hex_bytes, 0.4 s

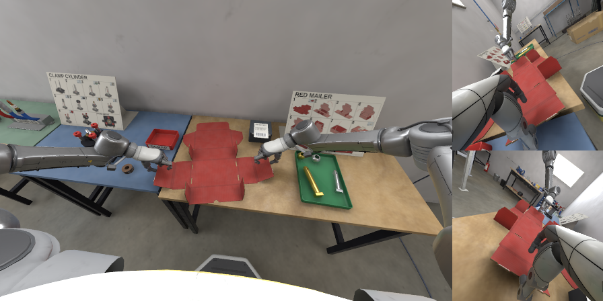R 182 620 437, -17 99 -2, -98 -17 -8, 33, tips 14 15 123, 17 81 124, 7 47 80, -11 43 71. L -292 619 399, 17 99 2, -98 17 -8, 33, tips 14 -15 123, 17 -81 123, 7 -47 80, -11 -44 71. Base. Head 6 50. Camera 670, 0 77 64, 100 0 0

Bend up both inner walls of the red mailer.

80A97674F800800800CF380E8307F080080080080080080080080080080168074E800800800CFF8067CD7F3800800800800800800800800800800800800800800
